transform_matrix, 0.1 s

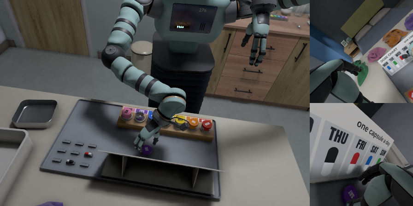R 580 -173 46, 0 0 -100, 50 -87 0, 46, tips 13 10 105, 18 68 105, 3 68 105. L 474 108 391, 0 0 -100, -100 0 0, 81, tips 13 10 103, 18 -89 104, 3 -90 105. Base. Camera 1042 -196 721, -71 5 -70, 0 100 7
right matrix: 0.868 0.497 -0.003 0.580 0.497 -0.868 -0.001 -0.173 -0.004 0.000 -1.000 0.046; gripper: 0.046; thumb: 0.013 0.010 0.105; index: 0.018 0.068 0.105; middle: 0.003 0.068 0.105
left matrix: 0.001 -1.000 -0.002 0.474 -1.000 -0.001 -0.001 0.108 0.001 0.002 -1.000 0.391; gripper: 0.081; thumb: 0.013 0.010 0.103; index: 0.018 -0.089 0.104; middle: 0.003 -0.090 0.105
base: 0.000 0.000 0.000

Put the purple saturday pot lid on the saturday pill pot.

right matrix: 0.868 0.497 -0.003 0.579 0.497 -0.868 -0.001 -0.172 -0.003 0.000 -1.000 0.027; gripper: 0.044; thumb: 0.013 0.012 0.105; index: 0.018 0.067 0.105; middle: 0.003 0.067 0.105
left matrix: 0.001 -1.000 -0.002 0.474 -1.000 -0.001 0.000 0.108 0.000 0.002 -1.000 0.391
